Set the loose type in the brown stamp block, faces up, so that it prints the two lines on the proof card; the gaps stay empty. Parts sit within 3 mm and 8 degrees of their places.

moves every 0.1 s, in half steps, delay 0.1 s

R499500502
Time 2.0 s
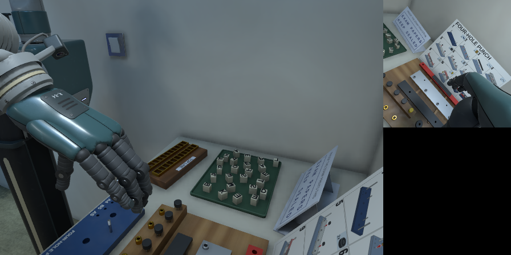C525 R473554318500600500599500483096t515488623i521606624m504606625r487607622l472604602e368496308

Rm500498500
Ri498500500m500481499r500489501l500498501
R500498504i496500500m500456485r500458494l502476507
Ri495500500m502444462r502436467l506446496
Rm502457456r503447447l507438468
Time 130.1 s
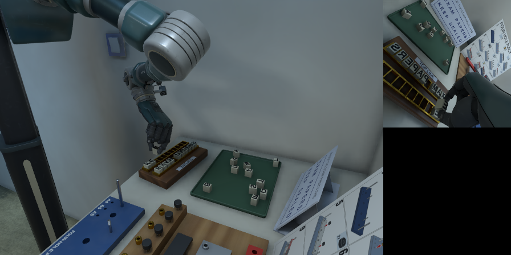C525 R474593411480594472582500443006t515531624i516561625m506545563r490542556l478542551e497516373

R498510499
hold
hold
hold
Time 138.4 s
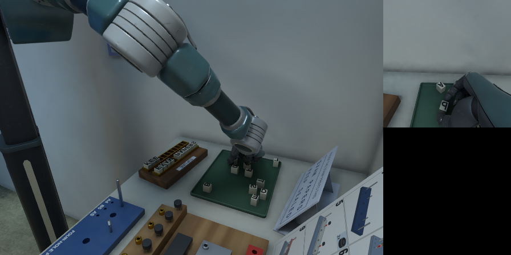C525 R534607417464586535571500570013t515527624i515567625m507543574r490540566l479539560e485509352

Ri500495500
R496498500t500504500i501495500
Rt500504500i501495500
Rt500501499i500497499
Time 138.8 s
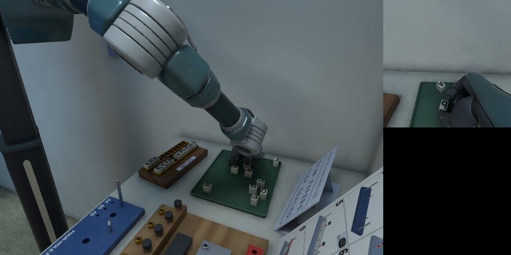C525 R533607416464586535571500570008t515530625i516563626m507543574r490540566l479539560e485509352

Rt500506498i500493498m500500499r500500499l500500499
Rt501511496i502489496m500500497r500500497l500500497
R497496501t501513496i502488496
R497476501m500500497r500500497
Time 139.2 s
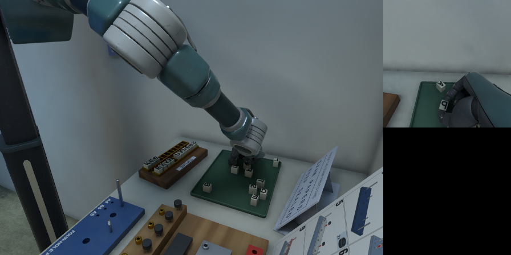C525 R533607416464586535571500570006t515531624i516561625m507543572r491540563l479539557e485509352

R494454503500502500500m500500497r500500497l501501498
R474430517505516503500m500500497l501501498
R452422532510530506500m500500497r500500497l501501498
R443440532515534511500m500500497r500500497l500500498
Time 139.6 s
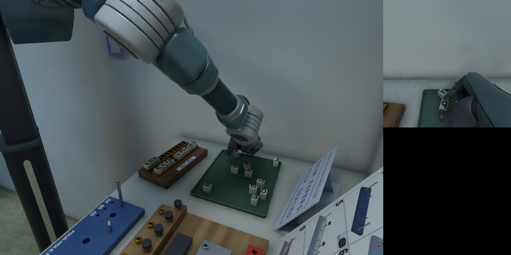C525 R529595420467585542578500563006t515531624i516561625m507543568r491540560l479540555e483499345

R449468521516530512500
R455488514519528511500m500500497r499501498l500500498
R456492512517526510500e474504481
R453492515519526511500e473508482
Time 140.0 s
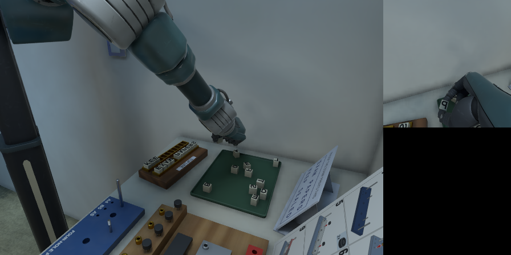C525 R520590425472576559590499544006t515532624i516561625m507543565r490541558l479540553e477496340

R453488515517526510500m500501498r500501499l500501498e464510478
R454492513514524508500e454522476
R457496508509522505500e443532475
R460496505506520501500r500501499e421550473
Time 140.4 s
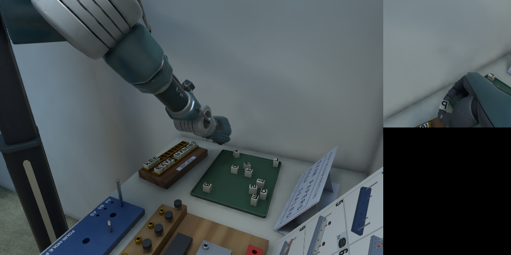C525 R512588427480569570596500527006t515532624i516561625m507544563r490541557l478541551e468501335

R460492502507518499500e420542475
R461490501507518499500e452514484
R463492504504520500500e491488492
R467496506502520501500
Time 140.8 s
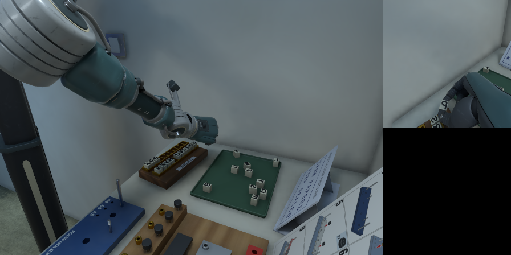C525 R506587426490566574599500514006t515532624i516561625m507544563r490542556l478541551e458505332

R467498506504520500500
R460496505504524500500
R436496496493540501500
R411496486477554503500
